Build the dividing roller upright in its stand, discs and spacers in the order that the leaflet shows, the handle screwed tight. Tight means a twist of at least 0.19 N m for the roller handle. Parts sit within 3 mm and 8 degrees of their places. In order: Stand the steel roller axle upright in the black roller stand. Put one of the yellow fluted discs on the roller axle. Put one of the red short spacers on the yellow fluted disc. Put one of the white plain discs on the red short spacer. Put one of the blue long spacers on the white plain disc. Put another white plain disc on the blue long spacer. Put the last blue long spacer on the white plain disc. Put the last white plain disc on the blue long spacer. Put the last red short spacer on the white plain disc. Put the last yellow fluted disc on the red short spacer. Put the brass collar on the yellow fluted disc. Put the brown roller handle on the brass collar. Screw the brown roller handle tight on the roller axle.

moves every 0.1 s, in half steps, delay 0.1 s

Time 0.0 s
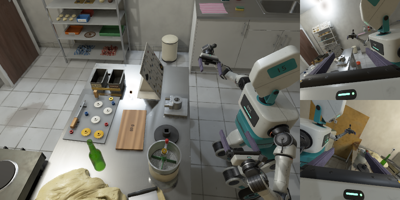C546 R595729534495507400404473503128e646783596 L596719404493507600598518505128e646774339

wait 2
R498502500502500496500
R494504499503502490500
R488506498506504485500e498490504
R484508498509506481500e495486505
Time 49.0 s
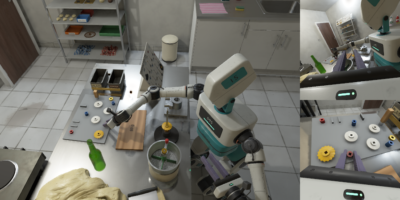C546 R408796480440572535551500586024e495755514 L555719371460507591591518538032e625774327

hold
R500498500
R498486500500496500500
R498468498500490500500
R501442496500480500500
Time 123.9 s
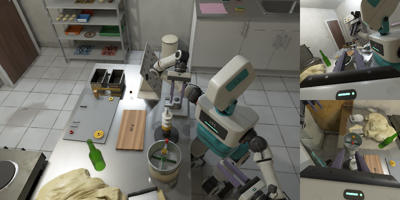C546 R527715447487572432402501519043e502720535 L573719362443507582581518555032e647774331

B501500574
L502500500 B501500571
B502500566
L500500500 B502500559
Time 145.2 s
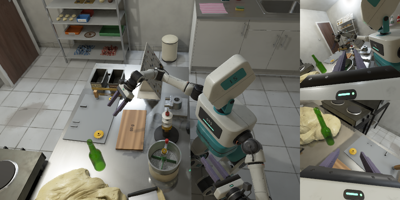C546 R426746465436569465455503589085e504738544 L555719370459507591590518539032e626773326

R428582479502538498500
R436588482502536500500
R446596483504534501500
R454598484504534499500
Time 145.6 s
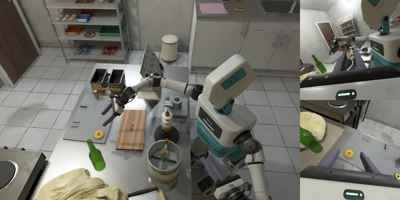C546 R412764461431571485481502598085e498741531 L555719370459507591590518539032e626773326

R464596485502532498500
R471588488502526500500
R483564492502518500500
R491536495500510500500
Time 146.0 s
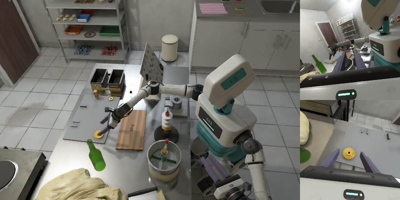C546 R404783458431572502502500600085e494747518 L555719370459507591590518539032e626773326

R496518498500506500500
R498510498
hold
hold
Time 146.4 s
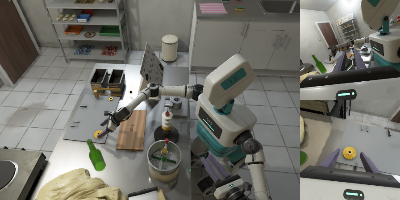C546 R403787457431572504506500600085e494749515 L555719370459507591590518539032e626773326

R500500500
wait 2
R496508499
R490518501
R480532501500502500500
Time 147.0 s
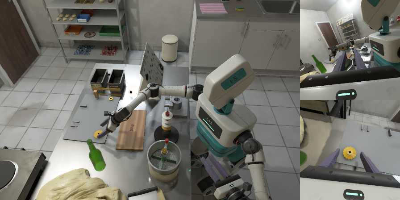C546 R403788457431572504506500600085e494749514 L555719370459507591590518539032e626773326

R473538503
R477532503
R486522502
R494510501
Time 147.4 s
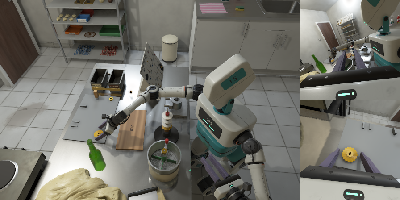C546 R398795458431572505507500600085e494752511 L555719370459507591590518539032e626773326

hold
hold
R500500500500502500460
R500500500500500500460
R500500500500500500460
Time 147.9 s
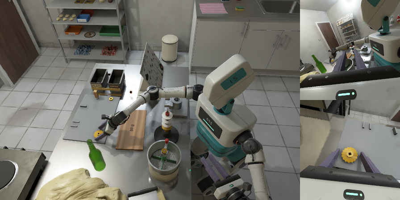C546 R398796458431572505508500600085e494752511 L555719370459507591590518539032e626773326

hold
R500500500500500500460
R500500500500500500490
R500498500500500500490
R500486500500498500490
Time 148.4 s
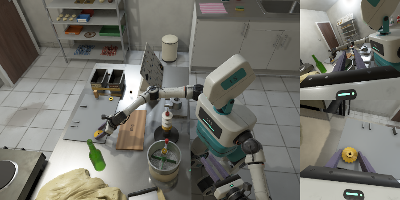C546 R398796458431572505508500600065e494752511 L555719370459507591590518539032e626773326

R502468498500496500500
R510440499500492500500
R522418499500486500500
R538408501500480500500
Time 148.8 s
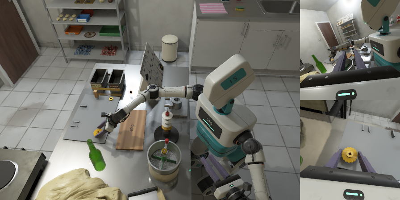C546 R399789458431572503504500600065e494750512 L555719370459507591590518539032e626773326

R554408503500478500500
R566414502500478500500e516464561
R574420502500476498500
R582428503500476498500
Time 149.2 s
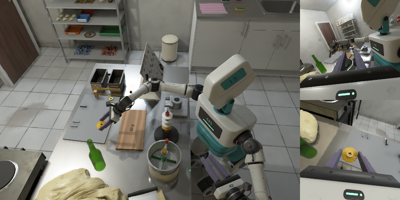C546 R410769458430571492488500599065e496742524 L555719370459507591590518539032e626773326

R586432503500476498500
R590438504500474498500
R592440504500474498500
R596444504500474498500
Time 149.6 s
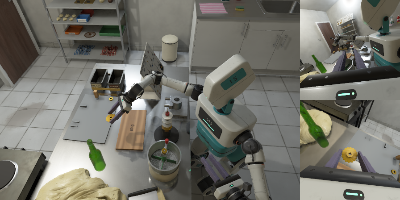C546 R428754459433571479470500595065e500738536 L555719370459507591590518539032e626773326

R598448505500474498500
R600450505500474498500
R600452505502474498500
R602454503502474498500
